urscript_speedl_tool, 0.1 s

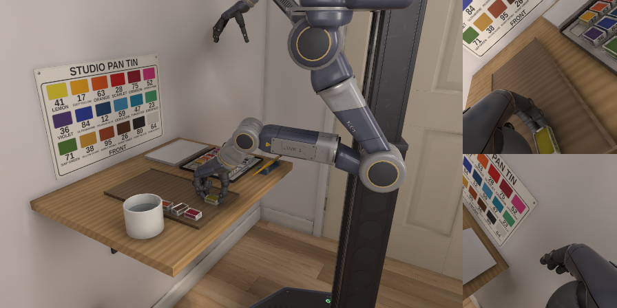R 0 86 1371, 0 100 0, -98 0 18, 96, tips 15 -12 123, 21 106 124, 4 106 125, -13 107 122, -28 104 102. L -52 468 850, -2 100 1, 85 2 -52, 35, tips 15 -21 124, 24 -71 125, 6 -72 125, -10 -41 65, -21 -40 58. Base. Camera 495, 0 37 93, 100 0 0

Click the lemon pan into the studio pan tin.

speedl(in_tool([0.000, 0.000, 0.000, 0.00, 0.00, 0.00]), a=5) # right
rq_move(0) # right
set_thumb([0.000, 0.000, 0.000]) # right
set_index([0.000, 0.000, 0.000]) # right
set_middle([0.000, 0.000, 0.000]) # right
set_ring([0.000, 0.000, 0.000]) # right
set_little([0.000, 0.000, 0.000]) # right
speedl(in_tool([0.000, 0.000, 0.000, 0.00, 0.00, 0.00]), a=5) # left
rq_move(203) # left
set_thumb([0.001, -0.015, -0.006]) # left
set_index([-0.005, 0.018, -0.002]) # left
set_middle([-0.004, 0.013, -0.007]) # left
set_ring([0.000, 0.000, -0.013]) # left
set_little([0.002, 0.000, -0.013]) # left
set_base([0.000, 0.000, 0.00])
